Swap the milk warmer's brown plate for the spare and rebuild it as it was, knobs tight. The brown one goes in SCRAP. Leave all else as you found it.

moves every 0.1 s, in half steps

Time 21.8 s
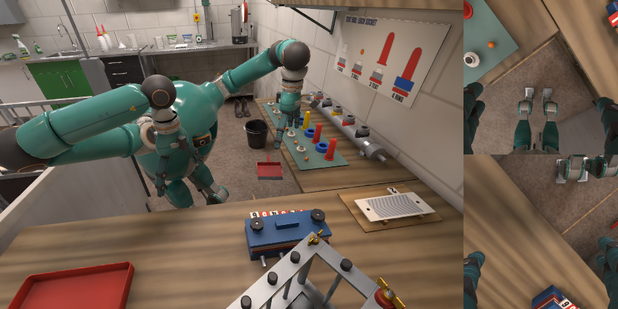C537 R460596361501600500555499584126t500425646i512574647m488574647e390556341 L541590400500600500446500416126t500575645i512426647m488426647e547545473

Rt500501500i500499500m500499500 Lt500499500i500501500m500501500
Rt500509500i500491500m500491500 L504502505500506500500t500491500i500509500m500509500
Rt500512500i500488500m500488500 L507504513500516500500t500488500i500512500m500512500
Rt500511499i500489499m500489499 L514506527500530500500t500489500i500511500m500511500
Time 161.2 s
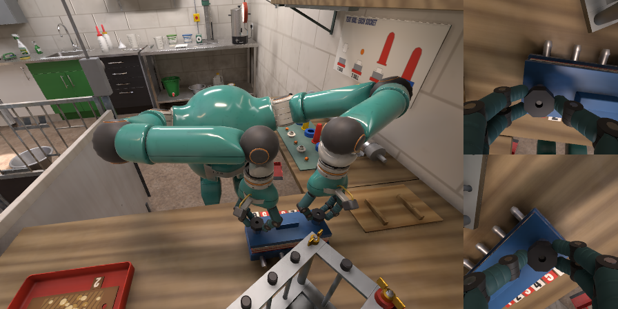C537 R510613330500600500423500564026t500478645i512521646m488523647e437557346 L549611335501600500400501491027t500522644i512478646m488478646e604556387

R501500502502618499500 L500498503501618502500
R501500502503618500500 L500500503501620502500e503510498
R501500502503618500500 L500500503498620501500
R501500502500620500500 L501498502500618503500
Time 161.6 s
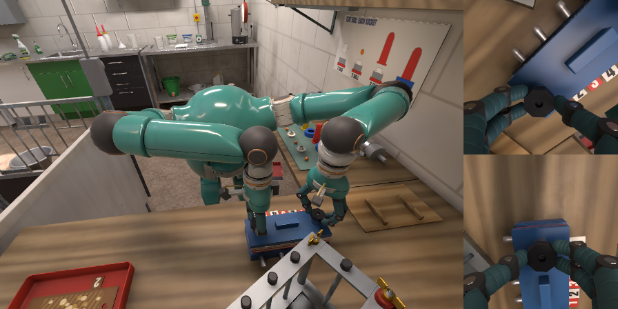C537 R509613330500600501502499600026t500478645i512521646m488523647e437553348 L549612336500600499430501572027t500522644i512478646m488478646e605559386

R501500502500618500500 L501498502501618502500e503510498
R501500502502618499500 L501500502500620500500
R501500502502616499500e504470516 L501500502500616500500
R502500503500610500500 L501498502500610500500
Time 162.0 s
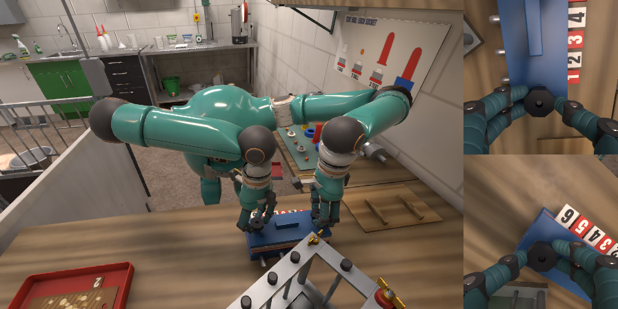C537 R509613331500600500578500563026t500478645i512521646m488522647e437547350 L550612336500600500510500599027t500522645i512478646m488478646e605562386

R502500503500598500500t500508498i500496499m500492498 L501498502501598502500t500494498i500506498m500506498e502506499
R501500502502562499500t500503499i500499499m500498499 L500500500501562502500t500498500i500502500m500502500
R501500502502520499500t500499500i500501500m500501500 L500500500500520500500t500501500i500499500m500499500
R502500499500468500500t500498500i500503500m500503500 L500498500500468500500t500502500i500498500m500498500
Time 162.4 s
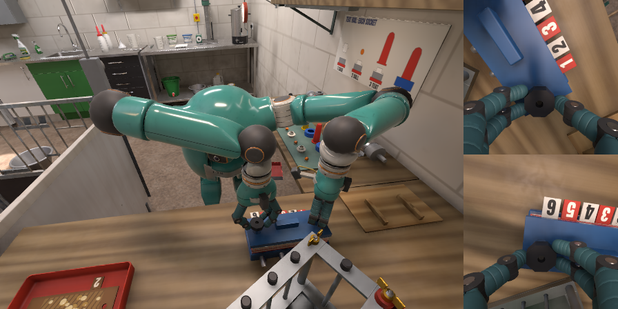C537 R509613331501600500595499530028t500477646i512521646m488523647e438544352 L550612336500600500546500589028t500523645i512477646m488477646e606563385

R502500499498422501500t500497500i500504500m500504500 L498500501500422500500t500503500i500497500m500497500
R502500499498396501500t500497500i500505500m500505500 L498500501502396499500t500504500i500496500m500496500e497488502
R502500496499386498500t500495500i500506501m500505500 L500500500502386499500t500505500i500495500m500496500
R500500497499382498500m500503500 L499500498499382498500m500497500
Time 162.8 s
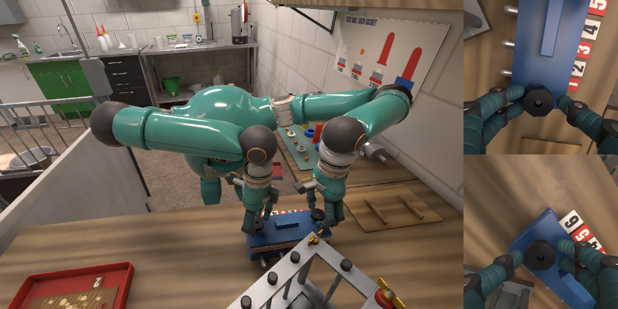C537 R510613331501600500543499590039t500471646i512527646m488529647e437549349 L549611336500600500467500594038t500528645i512472647m488473647e605561386

R502500499497382500500 L499500498499382498500t500503500i500498500m500498500e494484502
R503500500497382500500 L499500498500380500500
R501500502498382501500 L499500498500380500500
R500502500498382501500e503518493 L499502498502382499500e496488501
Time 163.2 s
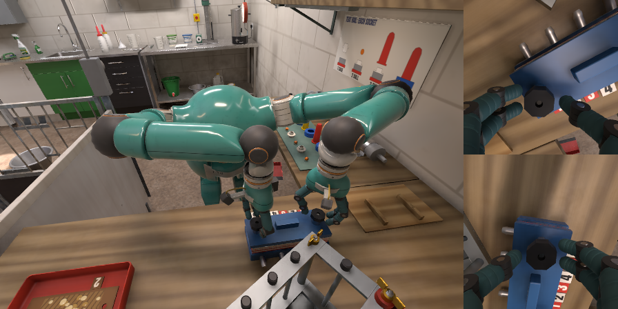C537 R510613331500600500457500590042t500469646i512528647m488529647e437555347 L549612336500600500405500533042t500530645i512471647m488471647e604559386

R503500500500382500500 L499500498500382500500
R501500502499382498500 L500498497499382498500
R501500502497380500500 L502500499500380500500e495486504
R501500502497382500500 L502500499500382500500
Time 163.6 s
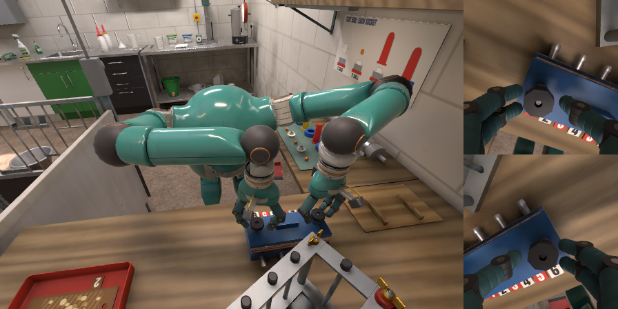C537 R510613331500600500403500523042t500469646i512528647m488529647e437559345 L549612335500600500415500447042t500530645i512471647m488471647e603556387

R500500503498382501500 L502500499502382499500
R500500503500382500500e499512496 L502500499502382499500e495486504
R500500503499382498500 L502500499499382498500
R498500501499382498500 L502500499499382498500
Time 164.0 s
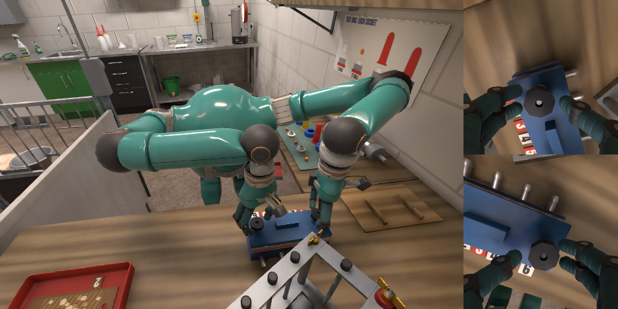C537 R510613332500600500420500439042t500469646i512528647m488529647e437562344 L550612335500600500487500401042t500530645i512471647m488471647e603553388

R498500501497382500500 L502500499500380500500e495484506
R498502501497382500500 L503500500500380500500
R498500501498382501500 L501498502502382499500
R497500500498382501500e500510497 L501500502502382499500
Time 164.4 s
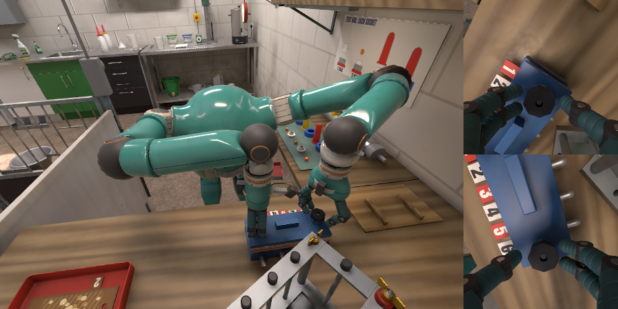C537 R510613332499600499497499400042t500469646i512528647m488529647e437566343 L550611335500600500570500428042t500530645i512471647m488471647e602550389

R499500498500382500500 L501500502500382500500
R499500498499382498500 L501500502500382500500e494482509
R497500500499384498500 L501500502502382499500
R497500500497390500500 L500500503502390499500
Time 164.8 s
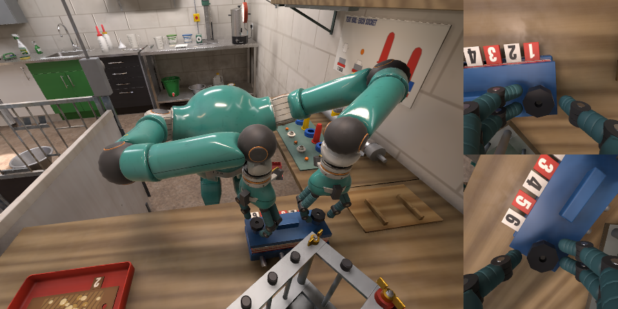C537 R509613331500600500575499434042t500469646i512528647m488529647e436569342 L550611336500600500600500508042t500530645i512471647m488471647e601547390

R499500498498404501500t500505500i500495500m500495500 L500500503500404500500t500497500i500504500m500504500
R500500500498438501500t500513500i500487500m500487500 L500500500500438500500t500489500i500512500m500512500
R500500500500474500500t500513500i500487500m500487500 L500500500500474500500t500489500i500512500m500512500
Rt500503499i500497499m500498499 Lt500489500i500507500m500510500
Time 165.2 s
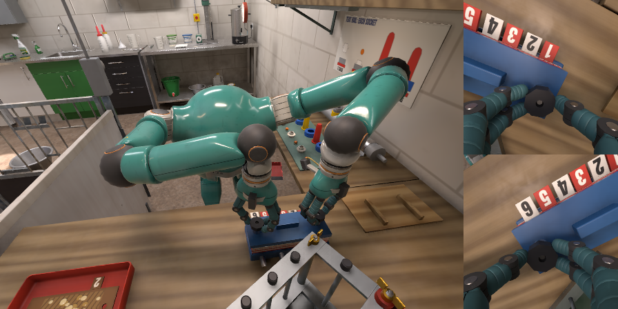C537 R509613331500600499594499467027t500478647i512521648m488523648e437571342 L550611336499600500589501545028t500523646i512478647m488479647e600546391

Rt500503498i500498498m500496498 Lt500500499i500501499m500500499
Rt500508496i500494497m500493497 Lt500496497i500505497m500503497
Rt500510496i500492497m500491497 Lt500492496i500508496m500507496
R500500500500506500500 L500500500500508500500t500494498i500507498m500506498
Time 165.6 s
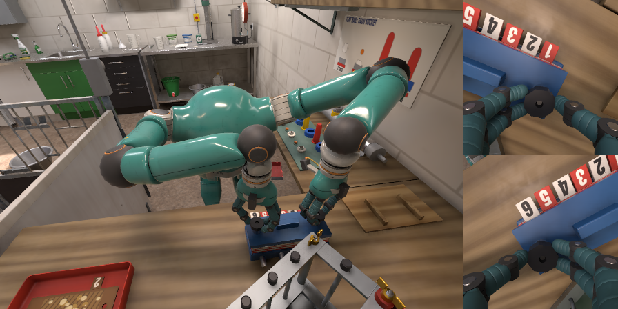C537 R509613331500600500594500466026t500478645i512521646m488523647e437571341 L550612336500600500590500544027t500522644i512477646m488479646e600546391

R500498500500542500500t500510497i500491498m500490497e500488503 L500498500500542500500t500494498e499498498
R501498502500580500500 L502498499500580500500i500507498
R501500502502602499500i500492498 L502500499500602500500t500492498i500509498m500507499
R501500502503614500500 L502500499498614501500m500507498
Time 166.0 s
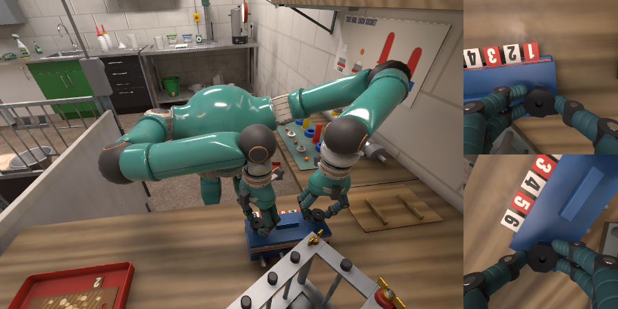C537 R510613331500600499558499418026t500478645i512520647m488522647e436569342 L550612335500600500599500484027t500522645i512477646m488479646e601547390

R501500502503618500500 L499498498498618501500m500508498e505512496
R501500502501618502500 L499500498500618500500
R501500502501620502500e504482505 L499500498500618500500
R501500502503620500500 L499500498498618501500t500492497
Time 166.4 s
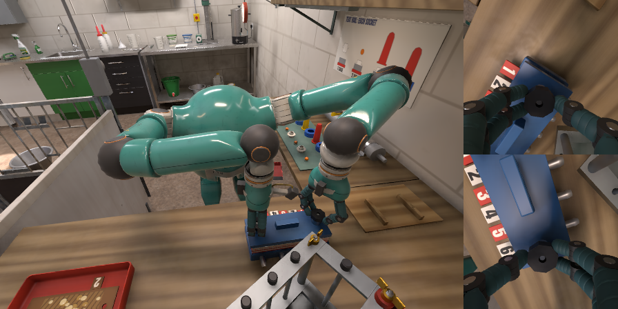C537 R510613331499600499472499404026t500478645i512520647m488523647e437566343 L550612335500600500550500414027t500522645i512477647m488479646e602550389

R501498502502618499500 L499500498498620501500e506512498
R501500502503618500500 L499500498500620500500
R501500502503618500500e500478507 L497500500500618500500
R501500502503618500500 L497500500500618503500
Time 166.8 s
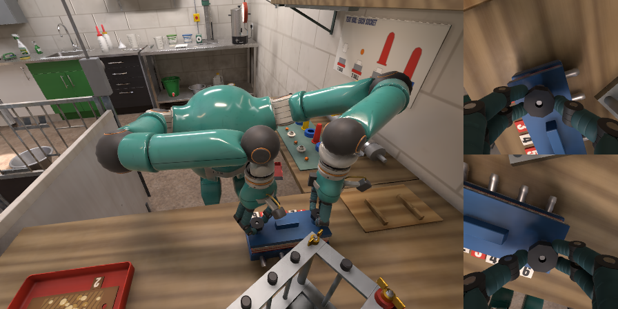C537 R510613331499600500408499461026t500478645i512520647m488522647e437562344 L549612335500600500464500407026t500522645i512477647m488479646e603553388

R501500502502618499500 L498498501500618503500e503508498
R501500502502618499500 L498500501498618501500
R501500502503618500500 L498500501498620501500
R501500502503620500500 L498500501500620500500e502510496
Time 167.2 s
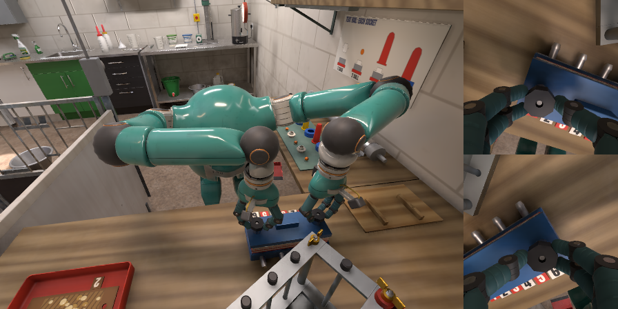C537 R510613330499600501412499547026t500478645i512520646m488522646e437559345 L549612335500600500405500470027t500522645i512478647m488479646e604556387

R501500502502618499500 L498500501500618500500
R501500502502618499500 L498500501500618503500
R502500503503618500500 L500500503500618503500e504510499
R502500503503620500500 L500500503500620503500
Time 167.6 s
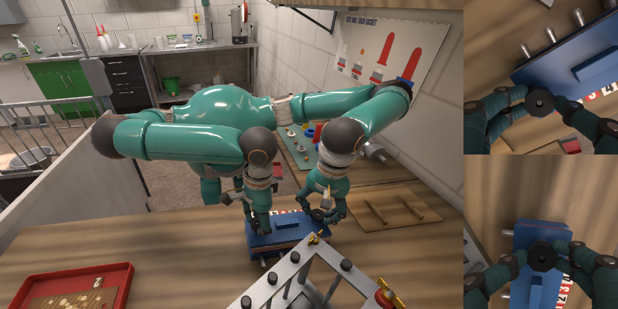C537 R509613330500600501482499598026t500478645i512520646m488522646e436555347 L549612336500600500416500555027t500522645i512478647m488479646e604558386

R501500502500620500500e502472513 L500500503500620500500
R501500502500618500500 L501500502500618500500
R502500503502618499500 L501500502501620502500e503512498
R501500502502616499500 L501500502501618502500
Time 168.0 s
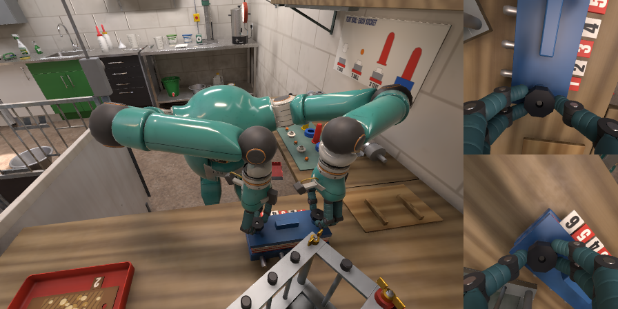C537 R509613331500600500565500576026t500478645i512520646m488522646e436549349 L550612336500600500490500599027t500522645i512478647m488479646e605561386

R501500502502610499500 L501500502500610500500e502506499
R503500500502598499500t500508497i500495498m500493498 L501500502500598500500t500494498i500507498m500505498
R503500500500564500500t500503499i500498499m500498499 L500500500501564502500t500498499i500502499m500502499
Rt500499500i500501500m500501500 Lt500501500i500499500m500499500
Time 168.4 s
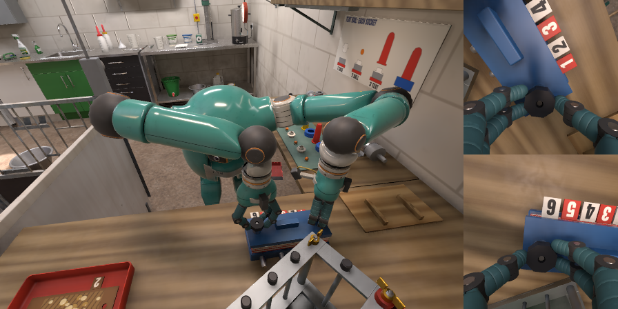C537 R509613331500600500596500528027t500477645i512520646m488522646e437545352 L550612336500600500547500588028t500523645i512477647m488479646e606563385

R502500499500488500500t500498500i500502500m500502500 L500500500500488500500t500502500i500498500m500498500
R502500499500458500500t500497500i500504500m500504500 L498500501502458499500t500503500i500497500m500497500
R502500499500424500500t500497500i500505500m500505500e497514492 L498500501502424499500t500504500i500496500m500496500
R502500499499396498500t500495500i500507500m500505500 L500500500499398498500t500505500i500495500m500494500
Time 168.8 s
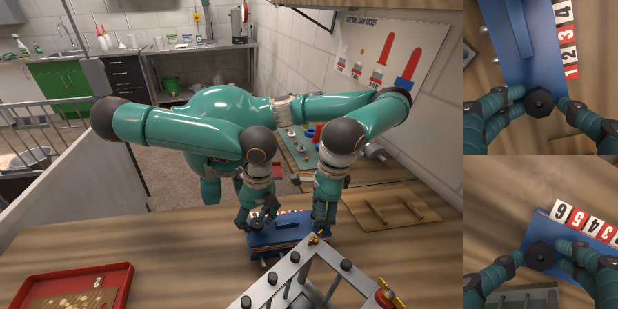C537 R509613331500600500583500556034t500473646i512523646m488526646e437547351 L549612336500600500517500598034t500526645i512474647m488475646e605563385

R500500497497384500500t500496500 L500498500499384498500i500497500e497482507
R502500499497382500500 L497500500500380500500t500502501m500497500
R500500500498380501500t500499500 L499500498500382500500t500501501
R502500499498382501500e501520492 L499500498500382500500e497488502
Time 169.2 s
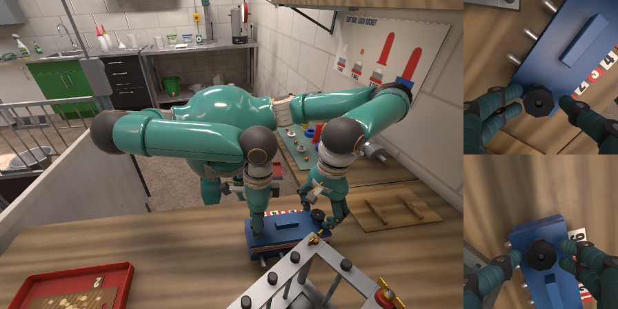C537 R510613331500600500498500600042t500469646i512529646m488529647e436553348 L549612336500600500427500569042t500530646i512471647m488471646e605560386

R503500500500382500500 L499500498500382500500
R501500502499382498500 L499500498502382499500
R501502502497382500500 L500500497502382499500e494486502
R501500502497382500500 L500500497499382498500
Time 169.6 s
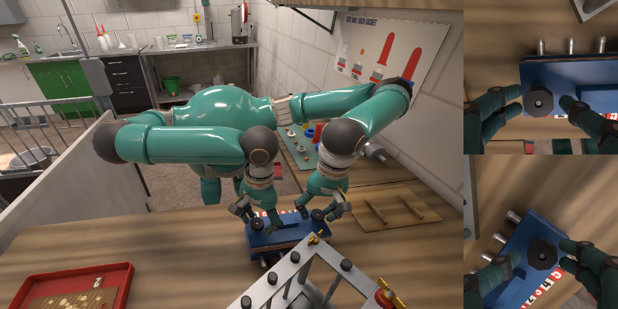C537 R510613331500600500421500562042t500469646i512529646m488529647e437557346 L549612335500600500401500487042t500530646i512471647m488471646e604557387

R501500502498382501500e504514495 L502498499499382498500
R501500502498382501500 L502500499500382500500
R501500502499380498500 L500500497500382500500e495486504
R500500503499380498500 L502502499502382499500
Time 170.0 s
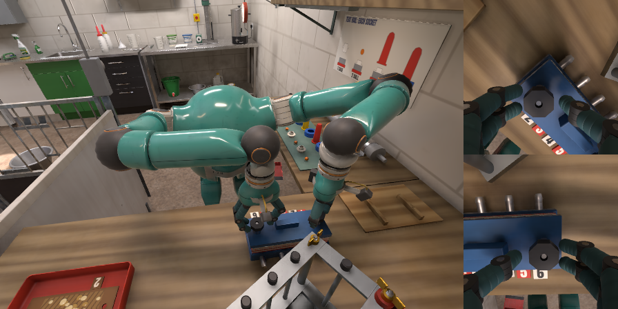C537 R510613331500600500403500478042t500469646i512529646m488529647e437561344 L549612335500600500447500415042t500530646i512471647m488471646e603555387

R498500501497382500500 L502500499502382499500
R498500501498382501500 L503500500500380500500e496486505
R498500501498382501500 L503498500499382498500
R498500501499380498500e498510497 L501500502502382499500
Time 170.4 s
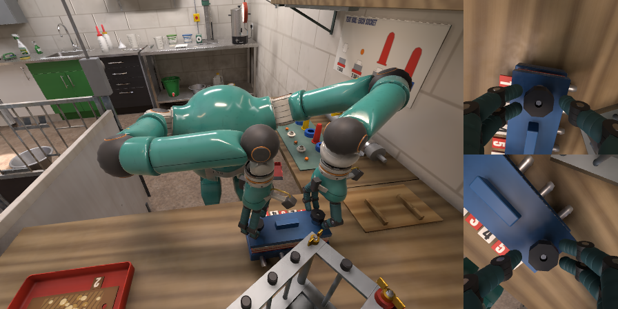C537 R510613332499600500457499410042t500469646i512529646m488529647e437565343 L550612335500600500533500406042t500530646i512471647m488471646e602552389

R498502501499382498500 L501502502502382499500e495484506
R497500500498382501500 L503500500500382500500
R497500500498382501500 L501498502499382498500
R499500498499382498500 L501500502502382499500
